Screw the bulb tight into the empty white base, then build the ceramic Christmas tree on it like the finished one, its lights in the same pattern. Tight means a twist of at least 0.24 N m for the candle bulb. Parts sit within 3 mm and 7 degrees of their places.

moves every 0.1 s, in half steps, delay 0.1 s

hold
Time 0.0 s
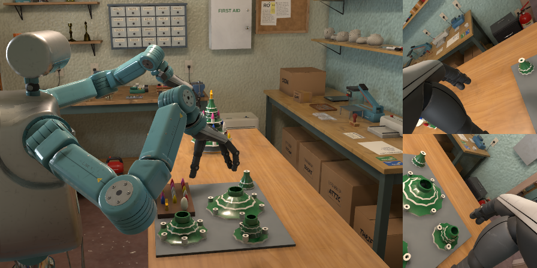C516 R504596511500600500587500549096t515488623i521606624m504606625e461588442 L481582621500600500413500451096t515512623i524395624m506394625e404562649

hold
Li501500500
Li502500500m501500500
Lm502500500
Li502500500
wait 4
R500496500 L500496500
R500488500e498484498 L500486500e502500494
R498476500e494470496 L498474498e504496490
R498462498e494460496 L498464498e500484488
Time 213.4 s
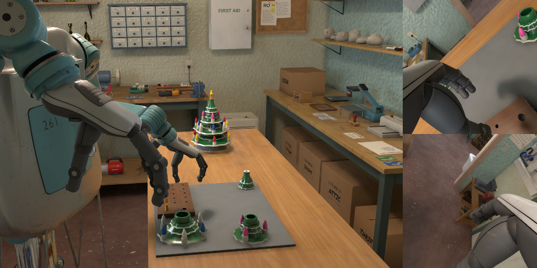C516 R471549373500600500597500475096t515488623i521606624m504606625e391541357 L486624567500600501402500482056t515489624i524418626m507418625e403570607

hold
hold
hold
L499502478500512500500
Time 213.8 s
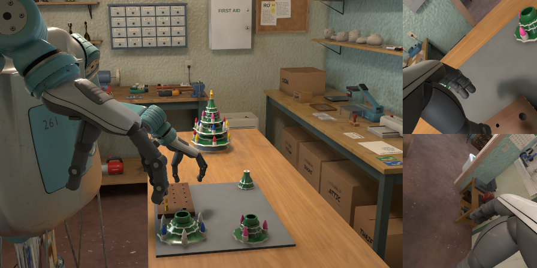C516 R471549374500600500597500475096t515488623i521606624m504606625e391541357 L486624568500600501402501482056t515489624i524418626m507418625e403570607

L496504454500526500500
L494506430500532500500
L493506409500530500500
L493508398497530501500
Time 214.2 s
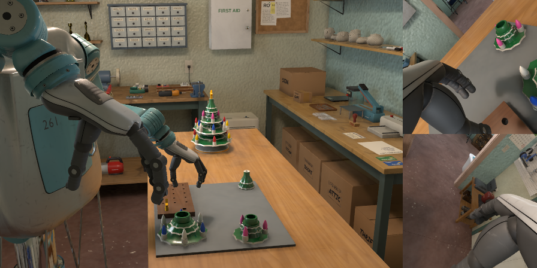C516 R471549374500600500597500475096t515488623i521606624m504606625e391541357 L485625557500600501400500499056t515489624i524418626m507418625e406571606

L492508396497530501500
L493508398500530500500
L493508403500530500500
L494506421497528501500
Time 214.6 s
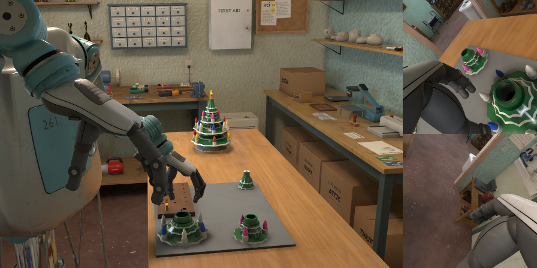C516 R471549374500600500597500475096t515488623i521606624m504606625e391541357 L484627535500600501402500521056t515489624i524418626m507418625e413581598

L495504443497524501500
L498502471497514501500
hold
L500500500500502500500
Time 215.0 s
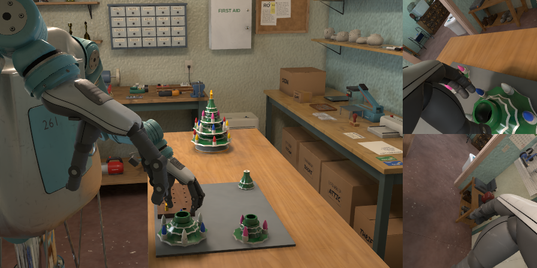C516 R471549374500600500597500475096t515488623i521606624m504606625e391541357 L483628524500600500406500535056t515489624i524418626m507418625e418585593

hold
hold
hold
L500500500e480514482
Le456530461
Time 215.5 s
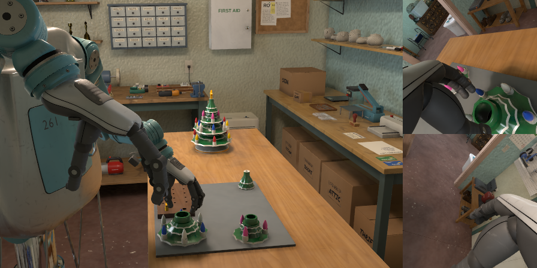C516 R471549374500600500597500475096t515488623i521606624m504606625e391541357 L483628524500600500406500535056t515489624i524418626m507418625e418585593

Le446536445
Le445534436
Le448532431
Le450528425
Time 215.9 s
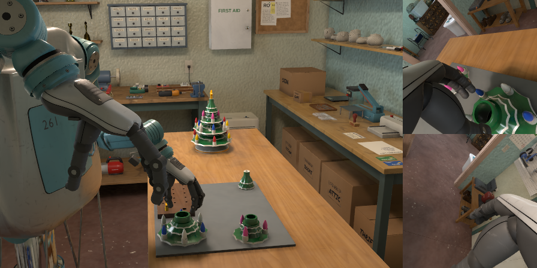C516 R471549374500600500597500475096t515488623i521606624m504606625e391541357 L483628524500600500406500535056t515489624i524418626m507417625e408591583

Le455524420
Le460520418
Le466514415
Le470510412
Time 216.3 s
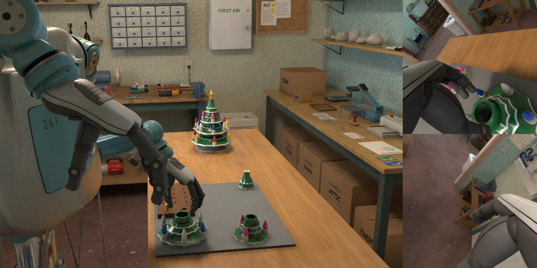C516 R471549374500600500597500475096t515488623i521606624m504606625e391541357 L483628524500600500406500535056t515489624i524418626m507418625e399597566

Le479504429
hold
hold
hold
